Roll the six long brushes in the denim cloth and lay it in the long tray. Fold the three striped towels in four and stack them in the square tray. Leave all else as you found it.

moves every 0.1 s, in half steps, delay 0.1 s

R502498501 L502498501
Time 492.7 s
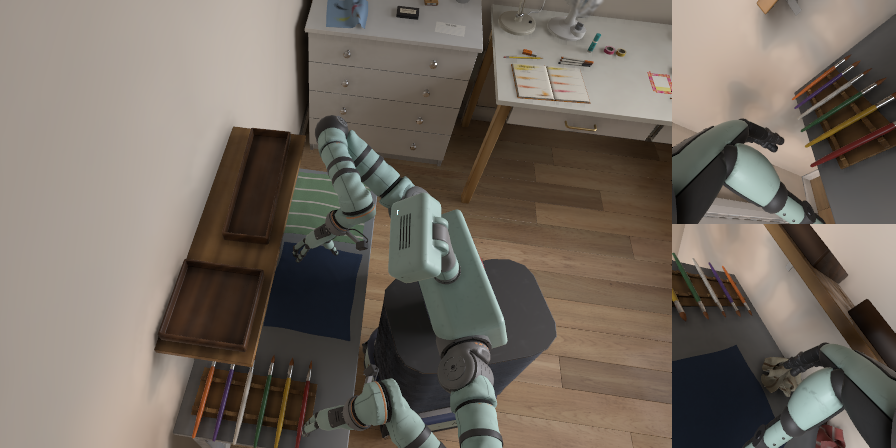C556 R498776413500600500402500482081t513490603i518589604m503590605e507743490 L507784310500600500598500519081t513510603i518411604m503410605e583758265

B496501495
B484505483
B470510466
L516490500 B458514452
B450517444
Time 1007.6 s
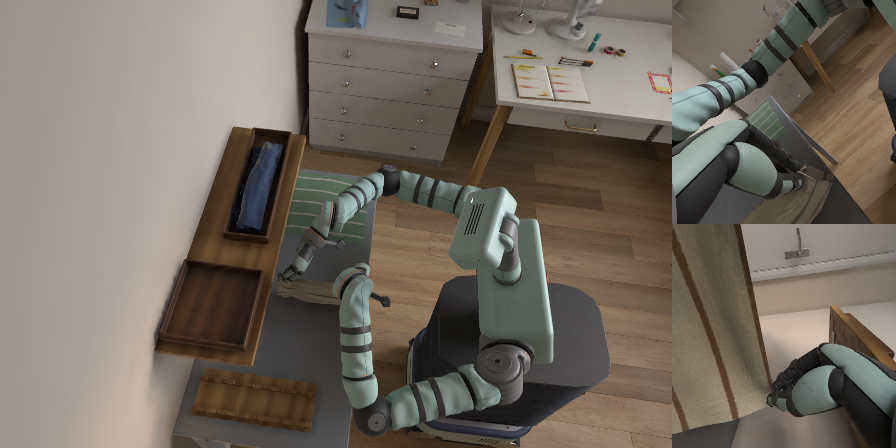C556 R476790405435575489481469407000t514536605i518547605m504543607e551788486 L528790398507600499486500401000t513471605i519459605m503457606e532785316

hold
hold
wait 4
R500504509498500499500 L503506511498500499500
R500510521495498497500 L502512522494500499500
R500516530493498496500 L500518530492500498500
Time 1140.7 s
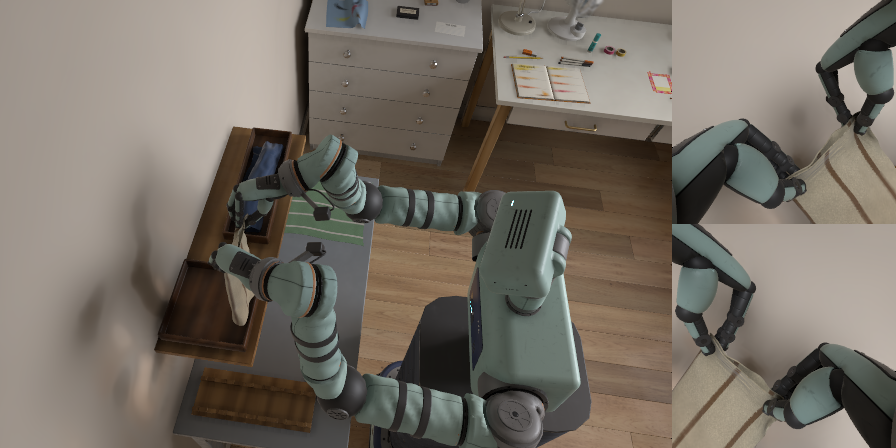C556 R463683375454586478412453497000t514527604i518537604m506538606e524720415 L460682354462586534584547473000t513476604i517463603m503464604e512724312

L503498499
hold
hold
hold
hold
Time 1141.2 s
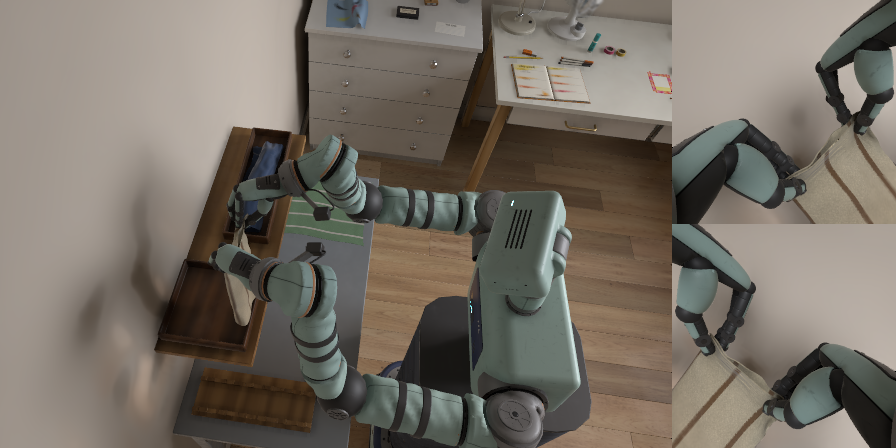C556 R463683375454586478412453497000t514527604i518537604m506538606e524720415 L460683354462586534584547473000t513476604i517463603m503464604e512724312

hold
hold
hold
R502498501 L503498499
R497508501 L498508499
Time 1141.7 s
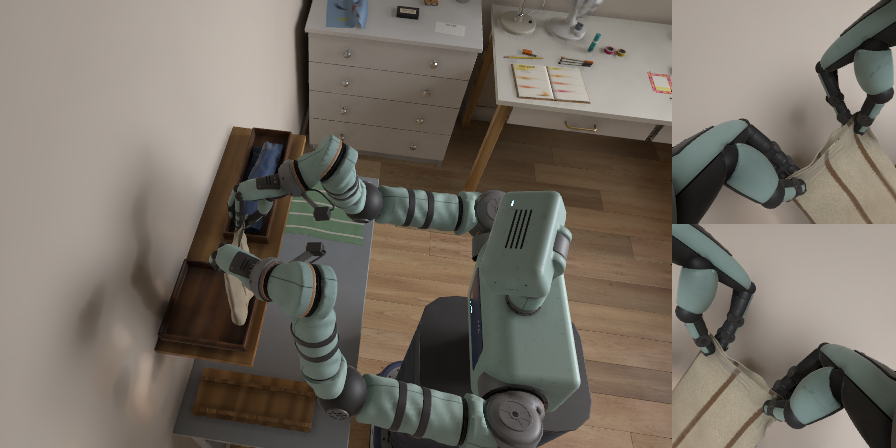C556 R463683375454586478412453496000t514527604i518537604m506538606e524720415 L460683354462586534584547473000t513476604i517463603m503464604e512724312

R493518501 L495518502
R488526500 L490528501
R486530501 L487532502
R485534503 L485534503499500502500
R485532503499500502500 L483532502
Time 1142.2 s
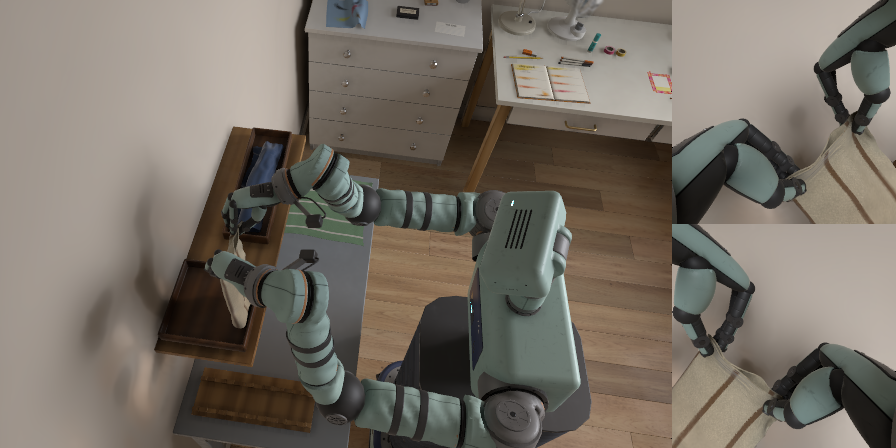C556 R459690376454586478412453497000t514527604i518537604m506538606e524725417 L457690354462586534584548473000t513476604i517463603m503464604e511730311

R482528504498500503500 L480528503501500503500
R477526504500500504500 L477524504503500504500
R472522505500500504500 L473522503
R469518506500500504500 L470520504500500504500
R470516504500500504500 L469516503502500505500
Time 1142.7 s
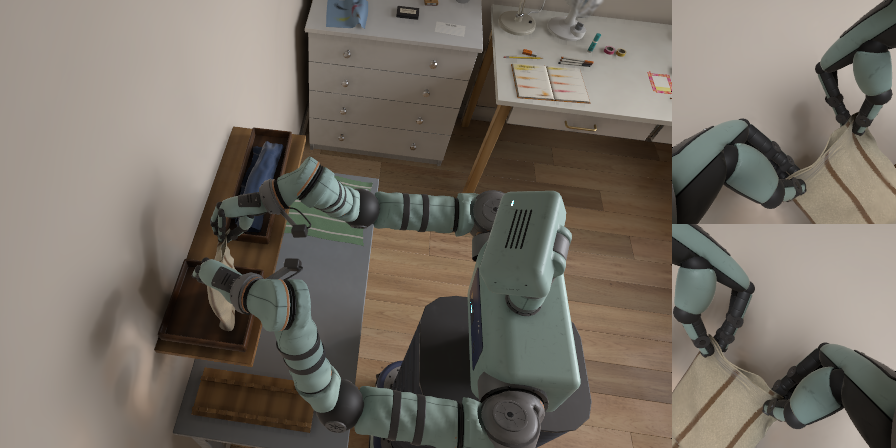C556 R452698377452585477413450497000t514527604i518537604m506538606e524732419 L449698355460585534583550474000t513476604i517463603m503464604e511736309

R470516504500500504500 L469516503502500505500
R470518504500500504500 L470518504
R470518504500500504500 L470518504501500503500
R470520504 L470518504503500504500
R472520505 L472520505
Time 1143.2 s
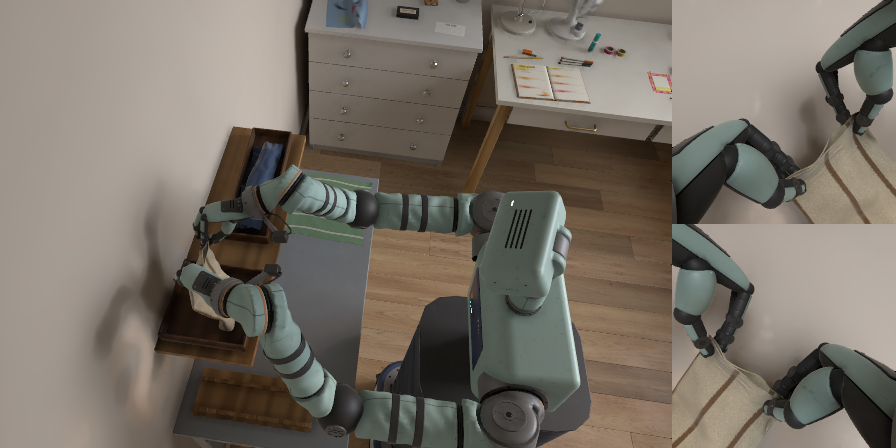C556 R443703378449583477415447497000t514527604i518537604m506538606e524734420 L440703356457583535581553474000t513476604i517463603m503464604e511738308

R473520503500498504500 L473522503501500503500
R473520503 L473522503500500504500
R472522505 L473522503
R474524506499500502500 L473522503501500503500
R477526504498500503500 L476524503
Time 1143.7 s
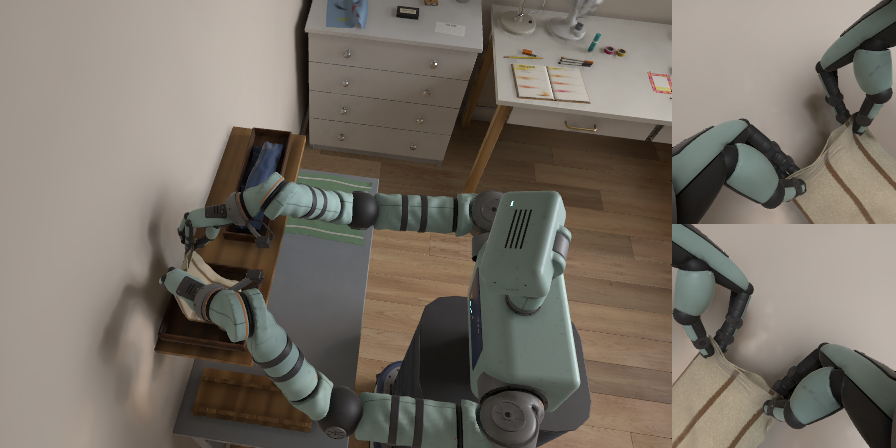C556 R433711379447582477416445496000t514527604i518537604m506538606e524736420 L430711357455582536579555474000t513476604i517463603m503464604e511740307

R480528503 L480528503501500503500
R487530502 L487532502
R495534502 L495534502
R502536501 L502536501
R509534500 L509534500
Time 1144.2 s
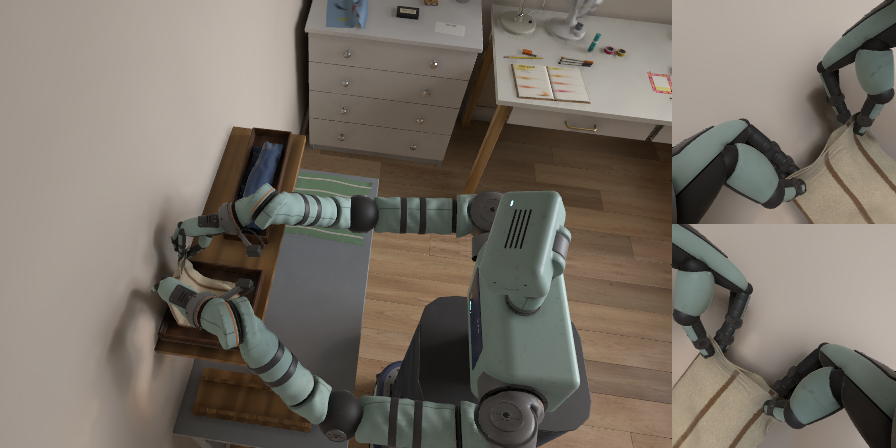C556 R429720380446581476417444497000t514527604i518537604m506538606e524740420 L426719358454581536579556475000t513476604i517463603m503464604e512744307

R520528497501500498500 L520528497499500497500
R530520496502500497500 L531520494498500495500
R534512496500500496500 L532512495
R530508496 L528508495499500497500
R517502498499500497500 L517504498
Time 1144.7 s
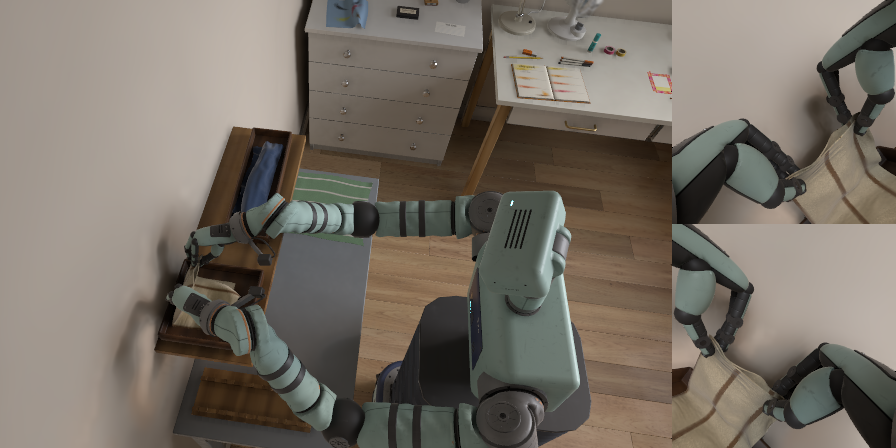C556 R435726379448582477416446497000t514527604i518537604m506538606e526748422 L432726357456582536580554474000t513476604i517463603m503464604e514753305

hold
hold
L503496499
R504496500
hold
hold
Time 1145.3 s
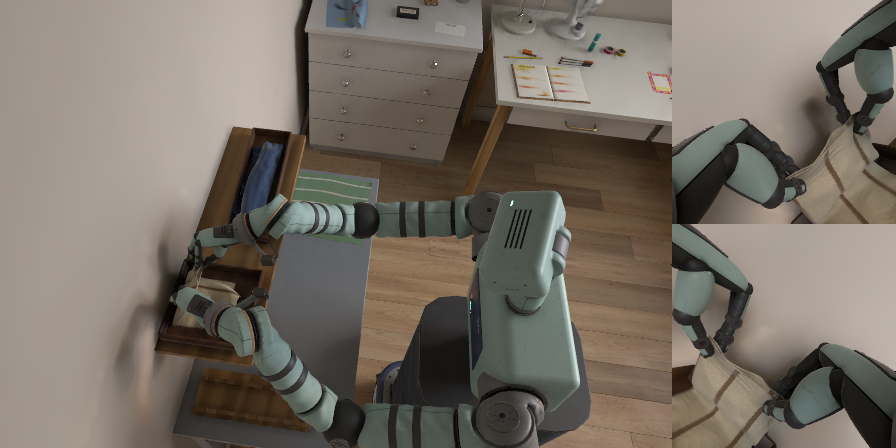C556 R436727379449583477415447497000t514527604i518537604m506538606e526749422 L433727357456583535581553474000t513476604i517463603m503464604e514754305

hold
R510502499501502498500 L510502499498502499500
R520508497 L518508496499504497500
R526512494499502497500 L523512495
R529514493499504497500 L525512496499502497500
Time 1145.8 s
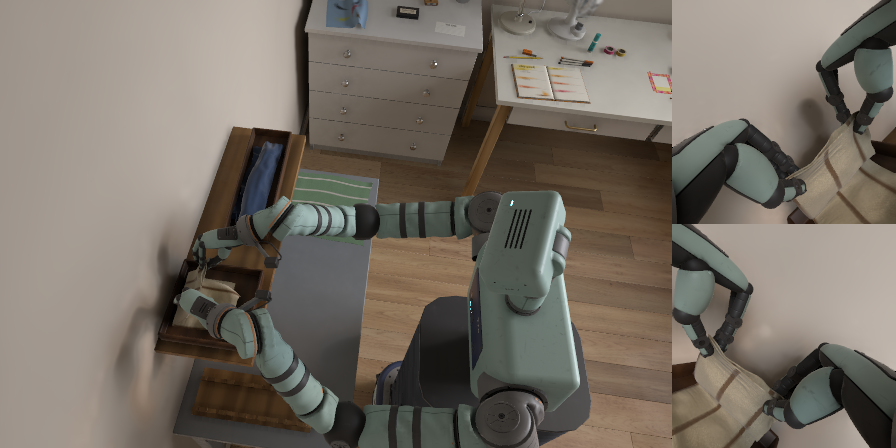C556 R439728379449583478415448497000t514527604i518537604m506538606e527751423 L435728357458583536581552473000t513476604i517463603m503464604e515755304

R529514493502504497500 L525516496497504496500
R526518494500502496500 L525518496497504496500
R525520496499502497500 L523518495499502497500
R523522496 L523520495
R521522496501500498500 L521522496499500497500
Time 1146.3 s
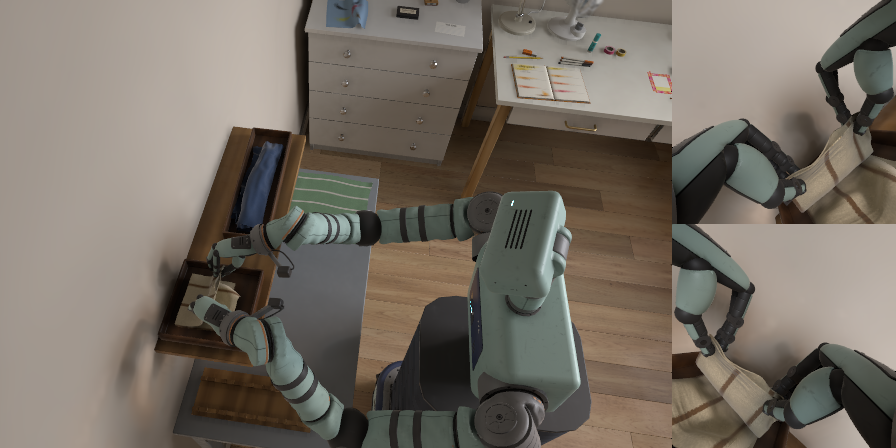C556 R445734377451585479413450500000t514527604i518537604m506538606e529758422 L441734355461585536581550471000t513476604i517463603m503464604e517762302

R521522496 L521524496
R518524496500500496500 L518526496499500497500
R516524495 L515524497499500497500
R514524496499500497500 L514522496499500497500
R510518499 L511520497499500497500
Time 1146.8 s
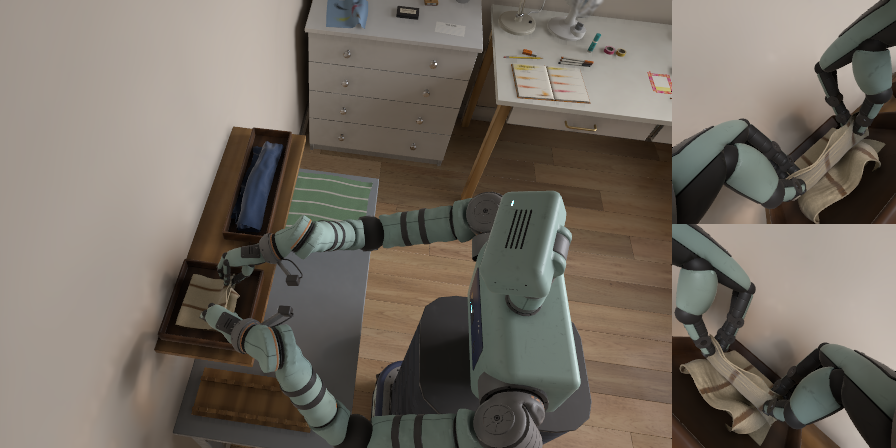C556 R450742376453586479412452500000t514527604i518537604m506538606e532764422 L446741354462586535582548470000t513476604i517463603m503464604e520768301

R507508499501500498500
R504500500
L503498499
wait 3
L502496501
R502496501
hold
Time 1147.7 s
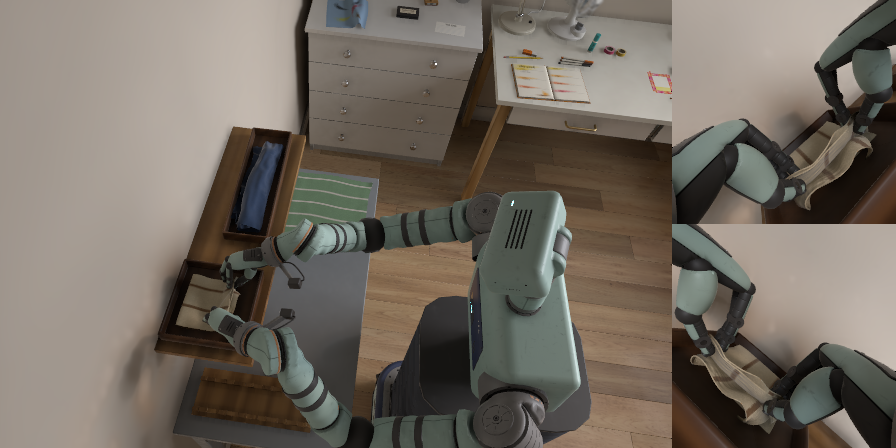C556 R450744376454586479412453500000t514527604i518537604m506538606e533766422 L447744354463586535583547470000t513476604i517463603m503464604e521771300

hold
R497486501500498500500e494486506 L497486501
R492472502e488474505 L493472501
R486456504500498500500 L489454503500498500500
R482442504500496500500 L485444506500496500500
R484436505 L486436504500496500500
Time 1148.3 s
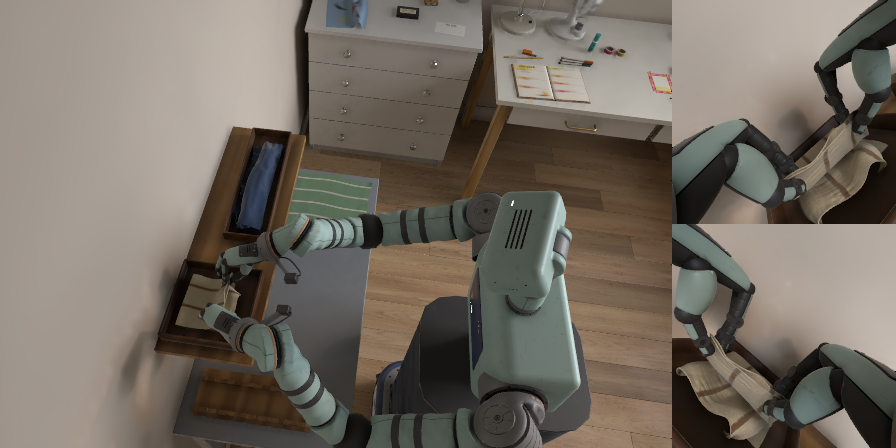C556 R447737376455586479412453498000t514527604i518537604m506538606e529758422 L444737354463586535583547471000t513476604i517463603m503464604e518763302

R488432505499498502500 L491432504500496500500
R496430503499498502500 L498428503
R503430502 L505428503
R511430501 L513430501
R518432501 L518432501
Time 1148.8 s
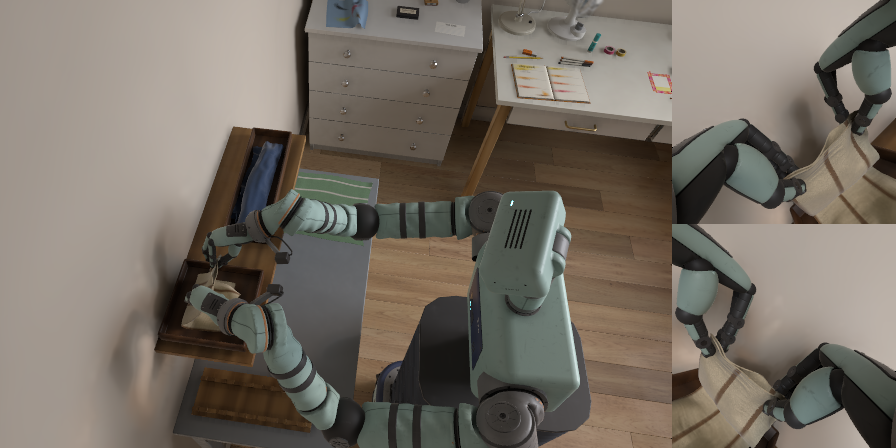C556 R445719377455586477412453497000t514527604i518537604m506538606e525744420 L442719355463586534584547473000t513476604i517463603m503464604e513749306

R521432500 L521432500
R521432500 L521432500
R522432501 L523434499
R527434501 L527434501
R529436502 L529434502
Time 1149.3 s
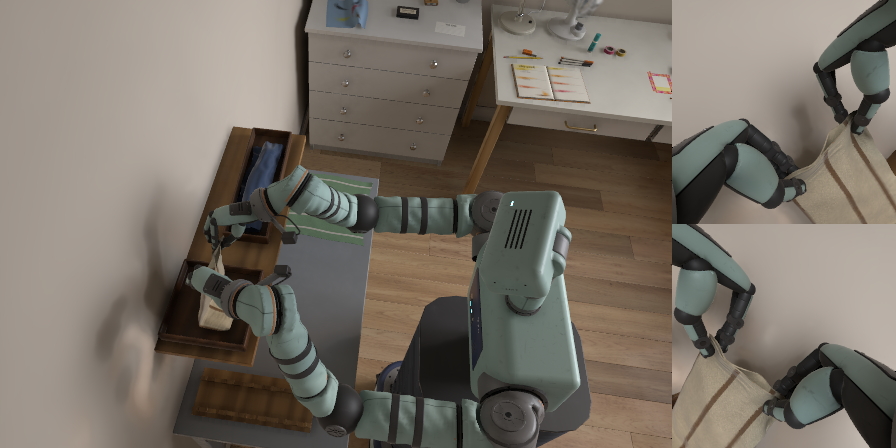C556 R450701377455586477412453497000t514527604i518537604m506538606e524732418 L447701355463586534584547473000t513476604i517463603m503464604e511736309

R530436503 L530436503
R530438503 L530438503
R529442505 L530440503
R523454504 L526452503
R517466503 L519468503
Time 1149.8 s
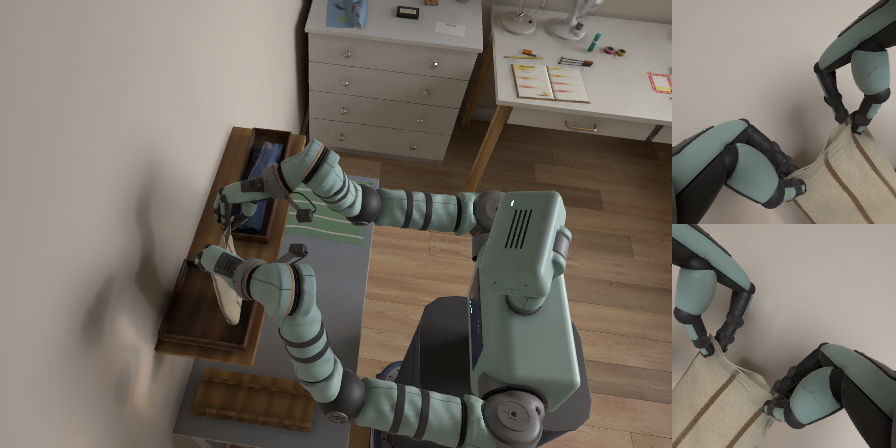C556 R457687378455586477412453497000t514527604i518537604m506538606e524723416 L454687356463586534584547473000t513476604i517463603m503464604e512725312

R511480501 L511482501
hold
hold
hold
hold
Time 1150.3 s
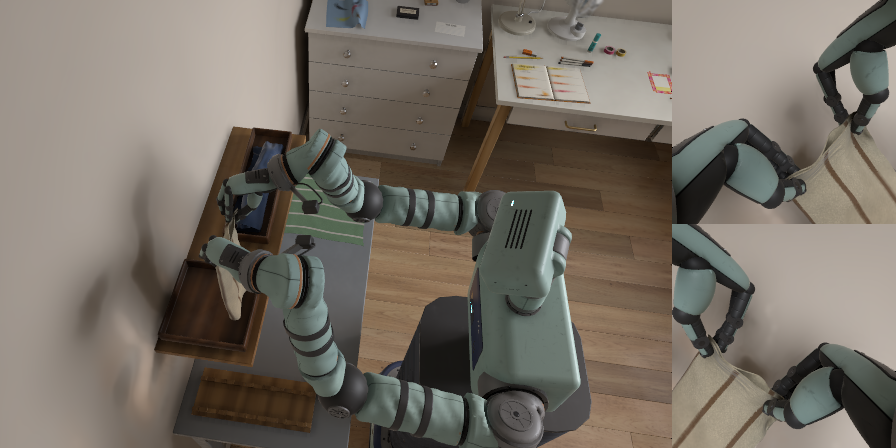C556 R458683378455586477412453497000t514527604i518537604m506538606e524720415 L456683357463586534584547473000t513476604i517463603m503464604e512722313

hold
hold
hold
hold
hold
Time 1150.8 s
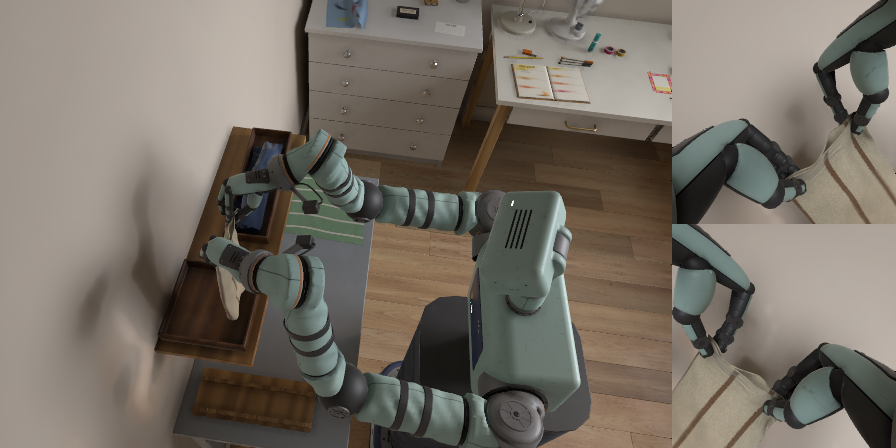C556 R459683378455586477412453497000t514527604i518537604m506538606e524720415 L456683357463586534584547473000t513476604i517463603m503464604e512722313

B499500500
B491500500
L504496500 B476501500
B461501500
B452501499
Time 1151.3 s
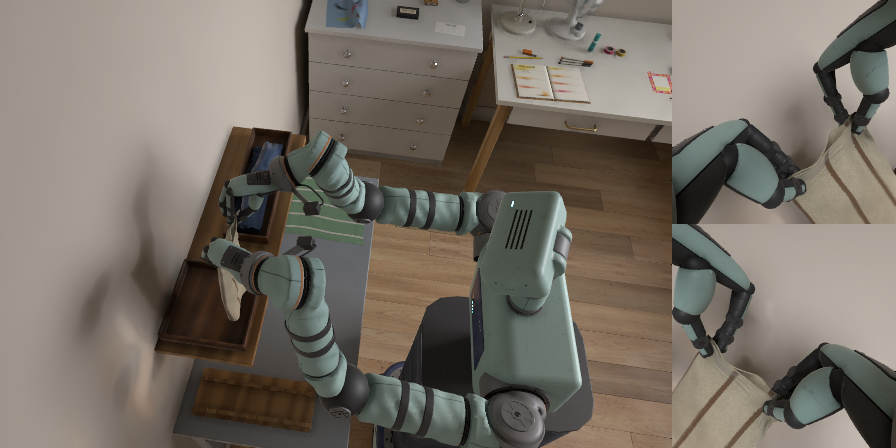C556 R460684378455587477411454497000t514527604i518537604m506538606e529720415 L457684356463587534585546473000t513476604i517463603m503464604e517722312

B449501499
B452501500
B461501500
B476501500
hold
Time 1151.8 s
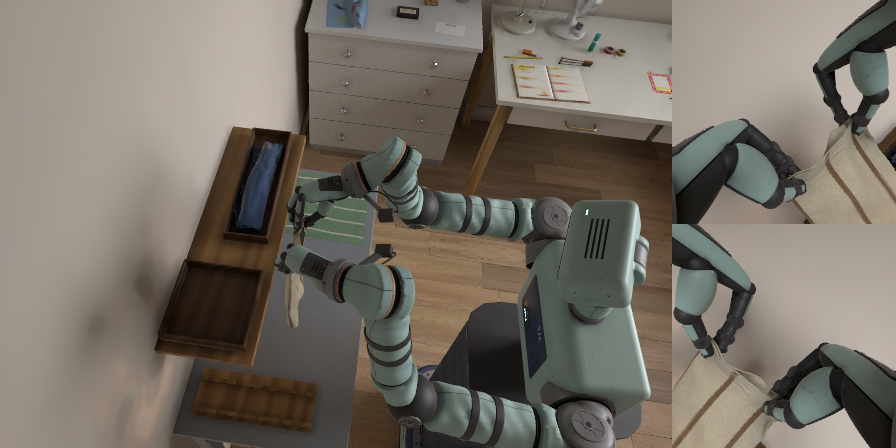C556 R491681374454586477412452497000t514527604i518537604m506538606e554720411 L488681353462586534584548473000t513476604i517463603m503464604e542722309

hold
hold
hold
hold
hold
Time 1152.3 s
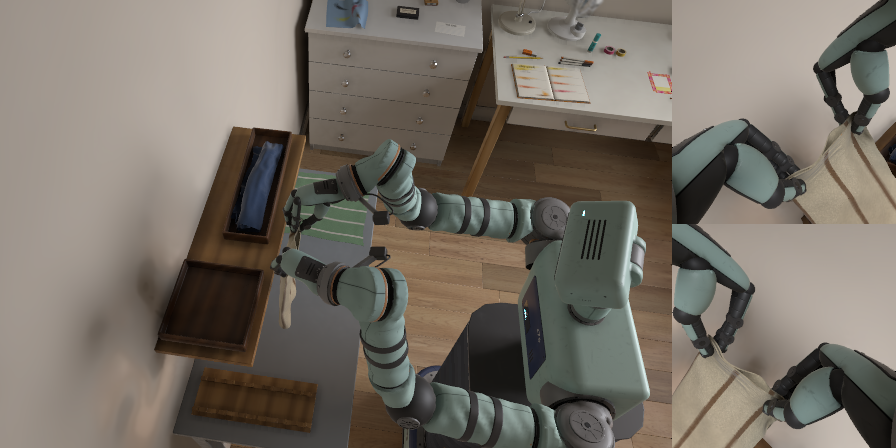C556 R488684374455586477412453497000t514527604i518537604m506538606e556720411 L485684353463587534584546473000t513476604i517463603m503464604e544722308

hold
hold
hold
hold
hold
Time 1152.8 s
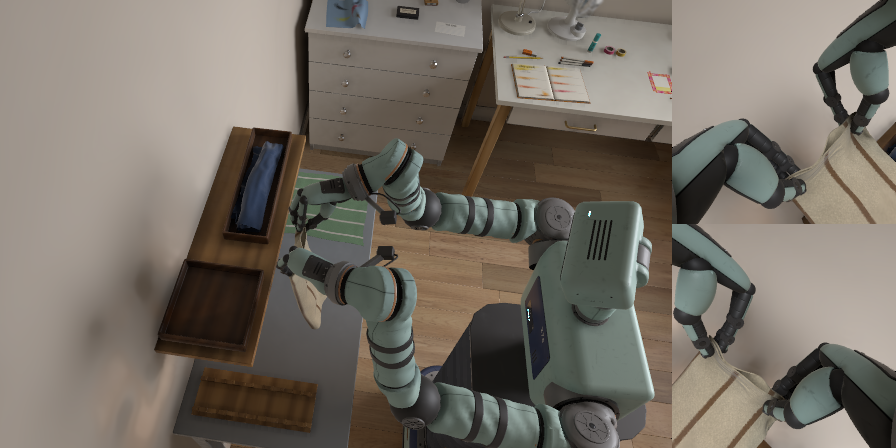C556 R490683374455586477412453497000t514527604i518537604m506538606e556720411 L487683352463586534584547473000t513476604i517463603m503464604e544722308

hold
hold
hold
hold
hold
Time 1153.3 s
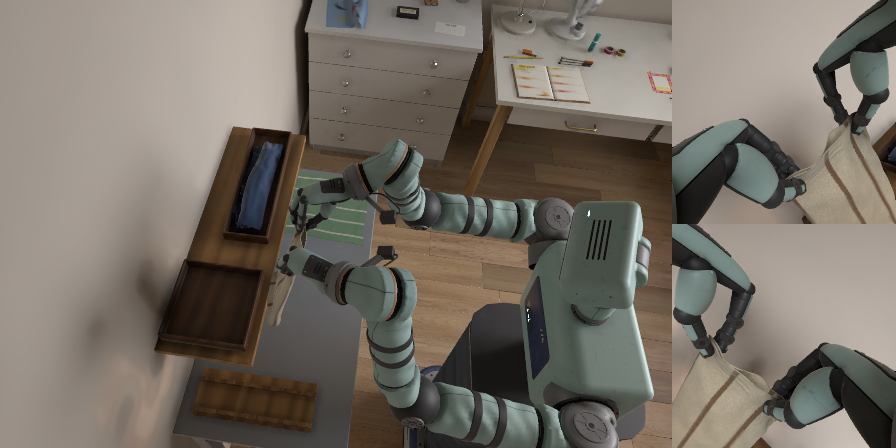C556 R490682374454586477412453497000t514527604i518537604m506538606e556720411 L488682352463586534584547473000t513476604i517463603m503464604e544722308

hold
hold
hold
hold
hold
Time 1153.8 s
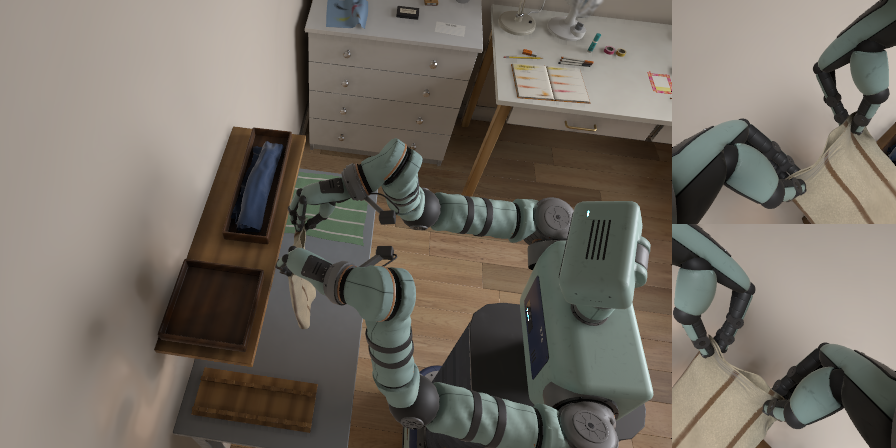C556 R490683374455586477412453497000t514527604i518537604m506538606e556720411 L487683352463586534584547473000t513476604i517463603m503464604e544722308

hold
hold
hold
hold
hold
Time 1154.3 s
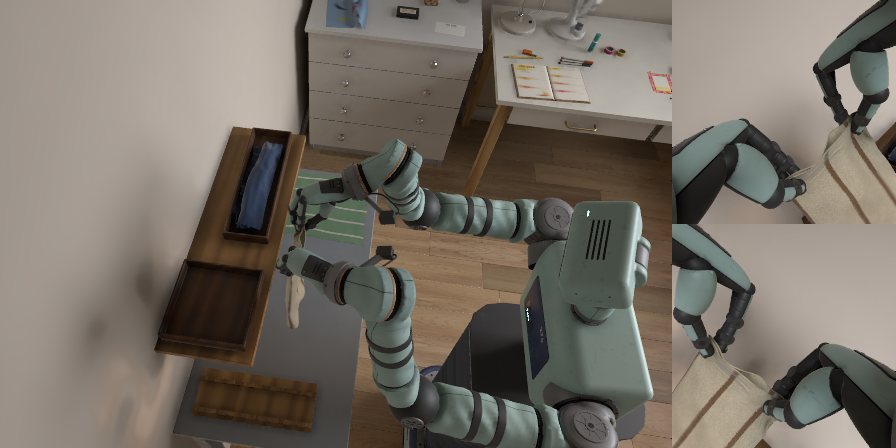C556 R490683374455586477412453497000t514527604i518537604m506538606e556720411 L487683352463586534584547473000t513476604i517463603m503464604e544722308

hold
hold
hold
hold
hold
